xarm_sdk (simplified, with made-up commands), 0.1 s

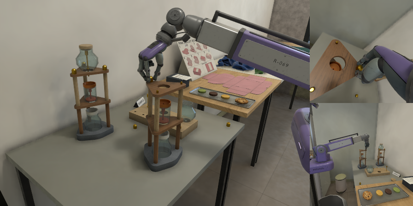R 668 67 326, 0 0 -100, 64 77 0, 16, tips 15 32 122, 24 62 123, 6 63 123, -8 30 73, -18 30 66. Base. Camera 355 849 587, 32 -86 -40, -93 -36 2
arm.set_servo_cartesian([668.1, 66.7, 326.3, -180.0, -0.2, 140.2])
arm.set_gripper_position(144)
arm.move_thumb(15.4, 31.6, 122.1)
arm.move_index(23.7, 62.0, 122.8)
arm.move_middle(6.0, 62.9, 123.0)
arm.move_ring(-8.3, 29.8, 73.2)
arm.move_little(-18.2, 30.4, 65.6)
base.move(0.0, 0.0, 0.0)

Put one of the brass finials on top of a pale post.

arm.set_servo_cartesian([668.2, 66.7, 326.3, -180.0, -0.1, 140.2])
arm.set_gripper_position(171)
arm.move_thumb(15.4, 30.1, 122.2)
arm.move_index(23.7, 64.0, 122.8)
arm.move_middle(6.0, 63.7, 123.0)
arm.move_ring(-8.2, 29.8, 74.9)
arm.move_little(-18.2, 31.4, 67.6)
base.move(0.0, -0.2, 0.0)
